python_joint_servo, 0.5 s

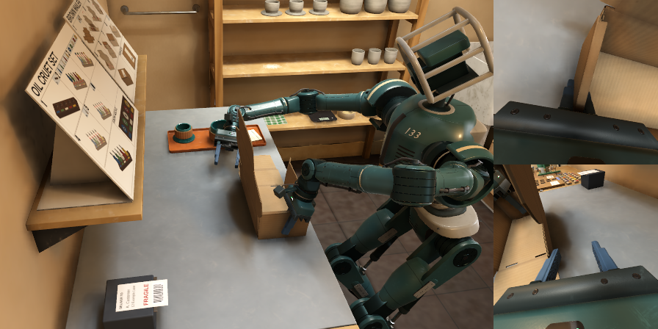R joints 69 44 -67 61 -44 61 -85, 622 -188 918, 26 88 -40, 97 -23 12, 59. L joints 116 31 -124 109 -94 60 79, 492 130 885, 33 1 -94, 4 -100 0, 9. Torso joints 316. Base. Camera 779 1032 1728, -15 -82 -55, -99 16 3
right.servo_j([1.196, 0.761, -1.176, 1.073, -0.762, 1.063, -1.481])
right.gripper.move(0.059)
left.servo_j([2.030, 0.539, -2.168, 1.902, -1.648, 1.044, 1.386])
left.gripper.move(0.009)
torso.move(0.316)
base.move(0.000, 0.000, 0.000)

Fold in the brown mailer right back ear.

right.servo_j([1.124, 0.708, -1.168, 1.100, -0.581, 1.218, -1.565])
left.servo_j([2.029, 0.541, -2.174, 1.905, -1.664, 1.038, 1.392])
left.gripper.move(0.000)
torso.move(0.315)
